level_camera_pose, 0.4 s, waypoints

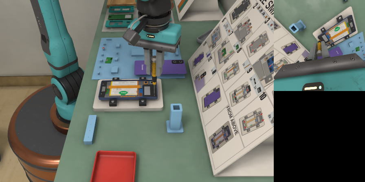R 30 387 519, 1 100 0, -93 0 38, 15. Camera 1364, -2 66 75, 100 3 0
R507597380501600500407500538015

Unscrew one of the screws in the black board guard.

R508597380500600500413500451000
